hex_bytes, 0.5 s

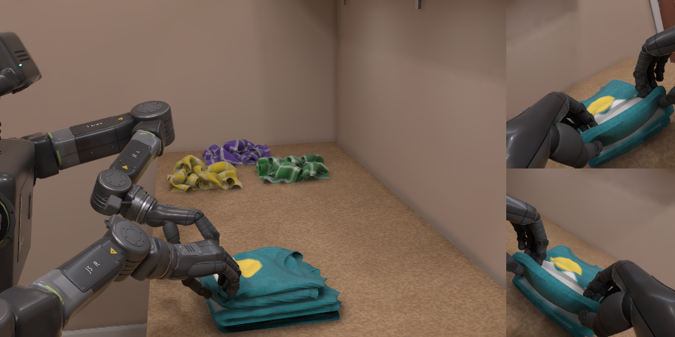R -86 494 1012, 24 89 39, 83 -40 39, 17, tips 15 31 124, 21 62 125, 4 62 125, -12 63 121, -28 65 109. L -118 494 1134, 41 89 -22, -91 40 -8, 15, tips 15 -32 124, 21 -62 125, 4 -62 125, -13 -60 121, -28 -63 109. Base. Camera 576, -1 27 96, 100 4 0

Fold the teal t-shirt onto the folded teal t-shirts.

8117CC7EE86580B804A7D7FF78E7F880288C7FC7F788D7FF7FF8898017FE88E80180F8417F17968097DDA6F8038978068027538047FF7678057FF7507FB7FF75C801800800800
